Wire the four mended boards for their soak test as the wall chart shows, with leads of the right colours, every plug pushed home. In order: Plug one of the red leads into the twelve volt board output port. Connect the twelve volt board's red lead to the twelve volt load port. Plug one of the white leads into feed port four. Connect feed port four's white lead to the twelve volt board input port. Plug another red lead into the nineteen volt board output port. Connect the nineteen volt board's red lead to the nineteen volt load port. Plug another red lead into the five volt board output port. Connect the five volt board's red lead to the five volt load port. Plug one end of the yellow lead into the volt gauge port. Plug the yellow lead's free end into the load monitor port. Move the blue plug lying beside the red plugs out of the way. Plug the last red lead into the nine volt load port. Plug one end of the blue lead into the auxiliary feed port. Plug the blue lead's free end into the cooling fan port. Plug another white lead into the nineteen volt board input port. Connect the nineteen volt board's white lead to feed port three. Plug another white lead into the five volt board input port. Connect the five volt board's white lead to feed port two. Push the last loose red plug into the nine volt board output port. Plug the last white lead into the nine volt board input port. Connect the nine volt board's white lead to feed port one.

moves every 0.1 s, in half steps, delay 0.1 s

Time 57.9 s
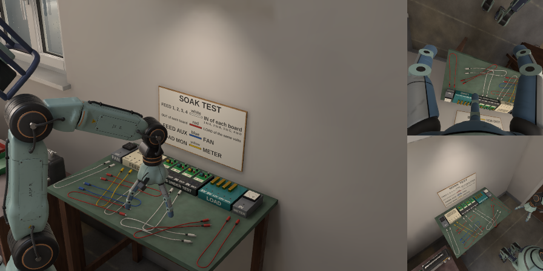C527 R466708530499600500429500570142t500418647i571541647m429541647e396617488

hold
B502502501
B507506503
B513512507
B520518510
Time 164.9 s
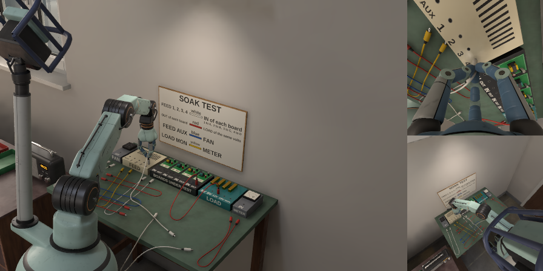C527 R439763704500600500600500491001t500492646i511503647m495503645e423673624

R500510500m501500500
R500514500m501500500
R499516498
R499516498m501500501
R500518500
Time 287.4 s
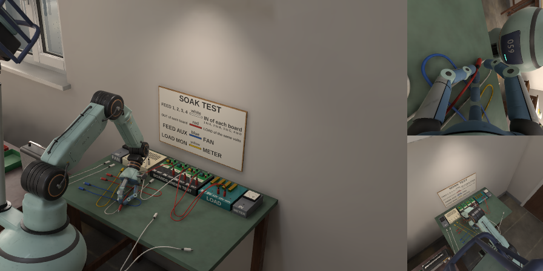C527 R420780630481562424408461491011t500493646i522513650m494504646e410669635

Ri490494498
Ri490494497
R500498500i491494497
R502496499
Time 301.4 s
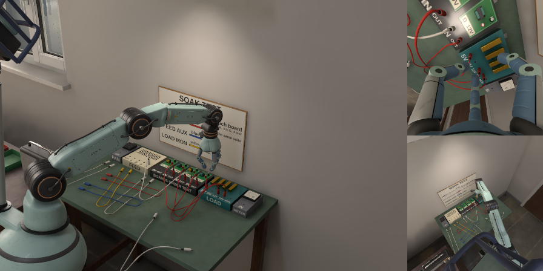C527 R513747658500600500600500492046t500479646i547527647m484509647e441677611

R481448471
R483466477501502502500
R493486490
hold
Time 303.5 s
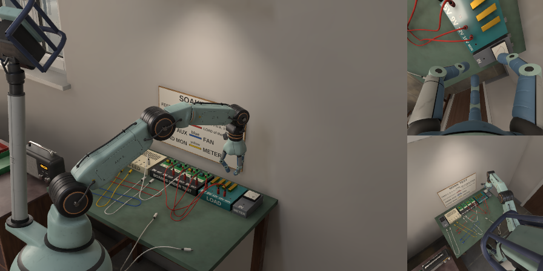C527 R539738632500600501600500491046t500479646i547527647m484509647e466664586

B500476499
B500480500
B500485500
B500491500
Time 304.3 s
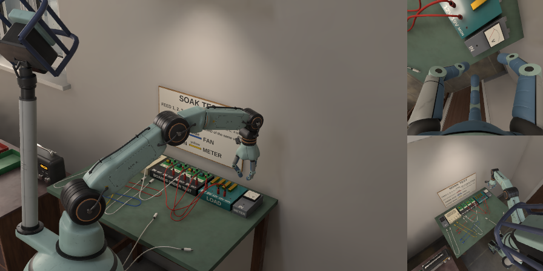C527 R550738624500600501600500491046t500479646i547527647m484509647e477664578

hold
R473502514503498501500
R444504526506496499500
R424504535508494499500
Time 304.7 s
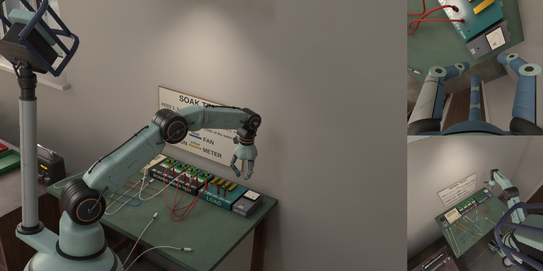C527 R546738626500600502600501492046t500479646i547527647m484509647e475663578

R412506542511492500500
R408506544513492499500
R407506542514494496500
R407506542514494496500
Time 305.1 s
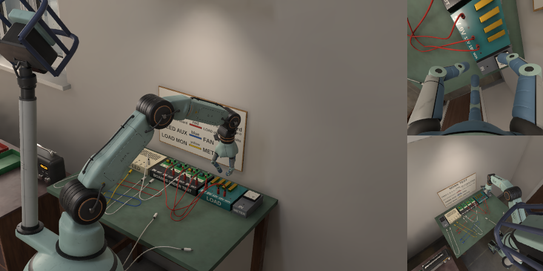C527 R527739635501599510600499497046t500479646i547527647m484509647e463649578

R408506544514492496500
R408506544515492496500
R409506541515494496500
R407506542515492496500
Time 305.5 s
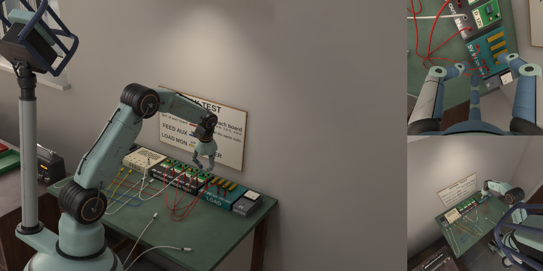C527 R507741645505598521600495502046t500479646i547527647m484509647e451640577

R405508543517492495500
R408508544517492495500
R406506545517492493500
R407506542515492494500
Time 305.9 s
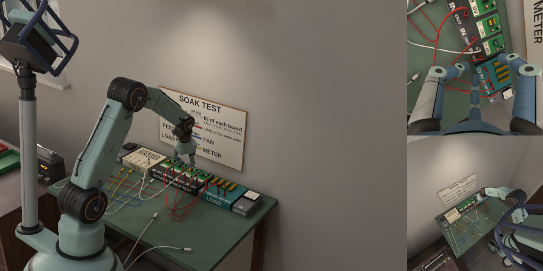C527 R486742655508594533599489507046t500479646i547527647m484509647e441634576

R407508542517490495500
R408508544517490495500
R406508545517492495500
R408508544517492495500
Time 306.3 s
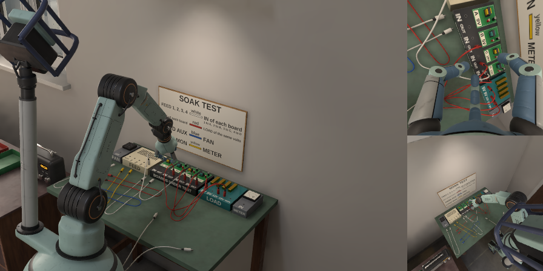C527 R466744665510589545598483512046t500479646i547527647m484509647e434632577

R405508543517490495500
R407508542518490497500
R406508545520492496500
R404506546519492494500
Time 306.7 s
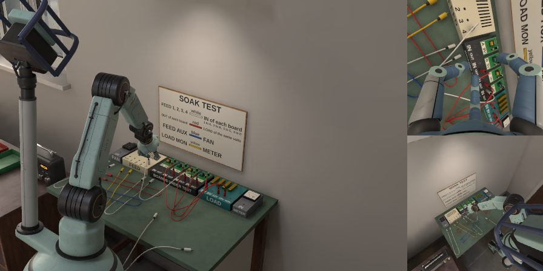C527 R446746675510581557596477515046t500479646i547527647m484509647e427632580

R406504545517492495500
R406508545517492495500
R408516544517492495500
R420542537515496494500
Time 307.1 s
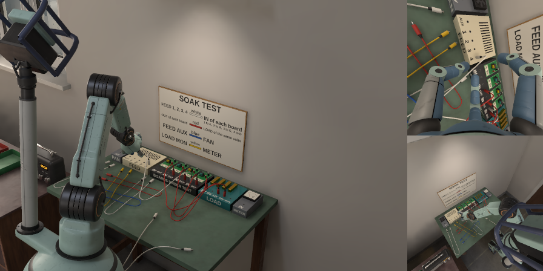C527 R426748685510573568594470517046t500479646i547527647m484509647e421634586

R442568527510500493500
R466588517506504493500
R487594506504506494500
R496586500502504495500
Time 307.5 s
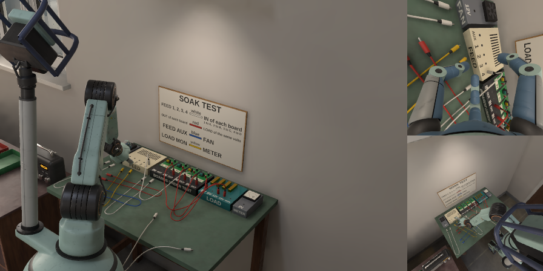C527 R415763690515568572592465514046t500479646i547527647m484509647e414645599

R499570498
R500540500
hold
hold
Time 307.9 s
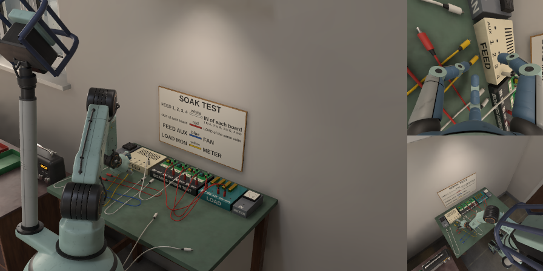C527 R415776690517567572592463513046t500479646i547527647m484509647e412655608

hold
Rt500507500m506497500
Rt500509500
hold
hold
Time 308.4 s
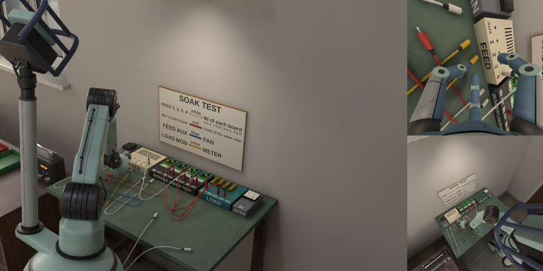C527 R415775690517567572592463513040t500485647i547527647m488507647e412655608

hold
hold
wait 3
R500504515502512499500
R498506531502524499500
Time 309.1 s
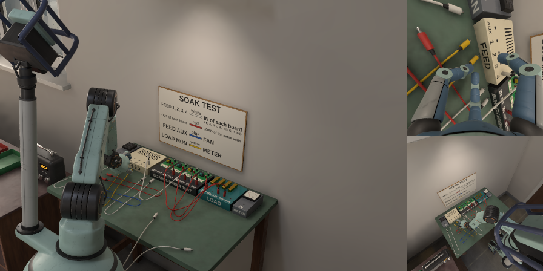C527 R415775690518567572592463512036t500488646i547527647m490506647e412655608

R500510535500518500500
R506512528
R509516520
R505518511
